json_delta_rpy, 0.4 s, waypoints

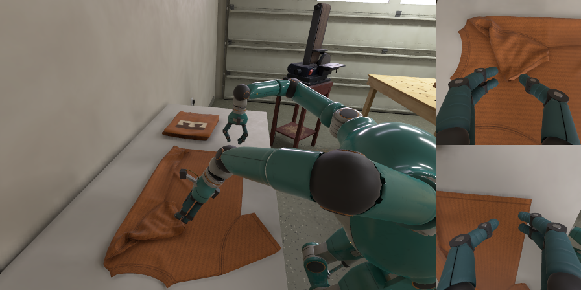R 528 -318 102, 6 -3 -100, -99 -14 -6, 33, tips 0 -26 146, 12 24 147, -12 25 147. L 642 175 105, 54 2 -84, 1 -100 -2, 35, tips 0 27 145, 12 -25 146, -12 -25 146. Base. Camera 488 673 622, 10 -87 -49, -99 -14 4

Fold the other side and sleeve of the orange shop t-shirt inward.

{"right": {"position": {"x": -20.6, "y": -4.6, "z": 1.5}, "rotation": {"roll": 1.7, "pitch": 2.8, "yaw": -8.0}, "thumb": {"thumb_x": 0.0, "thumb_y": -0.8, "thumb_z": 0.2}, "index": {"index_x": 0.0, "index_y": 0.3, "index_z": 0.1}, "middle": {"middle_x": 0.0, "middle_y": 0.4, "middle_z": 0.1}}, "left": {"position": {"x": 1.1, "y": -4.0, "z": 11.8}, "rotation": {"roll": -0.1, "pitch": 3.8, "yaw": -0.1}, "grip": 0.27, "thumb": {"thumb_x": 0.0, "thumb_y": 0.5, "thumb_z": -0.1}, "index": {"index_x": 0.0, "index_y": 0.2, "index_z": 0.0}, "middle": {"middle_x": 0.0, "middle_y": 0.2, "middle_z": 0.0}}}
